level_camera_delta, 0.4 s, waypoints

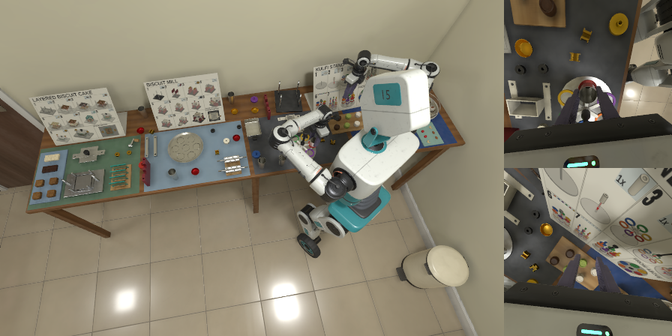R 547 1212 1093, 0 100 0, 76 0 65, 38. L 331 1291 819, 0 100 0, 38 0 -93, 41. Base. Camera 2175, -1 89 45, 100 2 0

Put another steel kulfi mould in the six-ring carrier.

R500500500500500500500 L500499500500500500511 B500500500
